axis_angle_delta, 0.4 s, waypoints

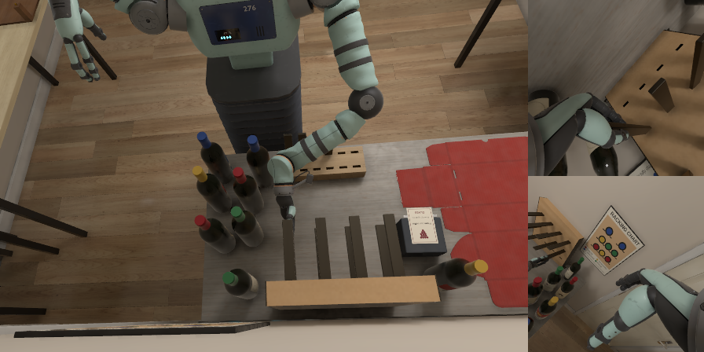R 329 -238 687, 0 0 -100, 100 0 0, 81, tips 13 -10 103, 18 89 104, 3 90 105. L 581 92 202, 97 -2 26, -26 1 97, 5, tips 13 -28 105, 18 -45 106, 3 -46 105. Base. Camera 797 129 1140, -39 -10 -91, 2 99 -12

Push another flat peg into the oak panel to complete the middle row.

right position: 0.0 0.1 0.0; rotation: -0.99 0.14 0.03 0.1
left position: 2.9 0.2 -0.1; rotation: -0.42 -0.71 -0.56 1.0; gripper: 0.0; thumb: 0.1 -1.2 -0.4; index: -0.1 0.8 -0.3; middle: 0.0 0.4 -0.2
base: 0.0 0.0 0.0
